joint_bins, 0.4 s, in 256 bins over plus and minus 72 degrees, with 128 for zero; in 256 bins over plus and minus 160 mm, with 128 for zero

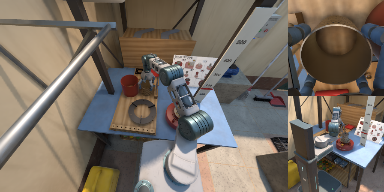R joints 15 -46 58 54 1 68 -8, 666 225 115, 0 0 -100, 78 63 0, 122, tips 0 -70 157, 70 0 157, 0 71 157, -71 0 158. Torso joints 588. Base. Head 7 53. Camera 14 172 792, 60 7 -79, 12 -99 0

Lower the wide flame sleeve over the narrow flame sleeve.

127 129 125 128 128 131 128 166 128 141 128 110 128 128 128 110 128 142 128 128 128 128 128 128 128 128
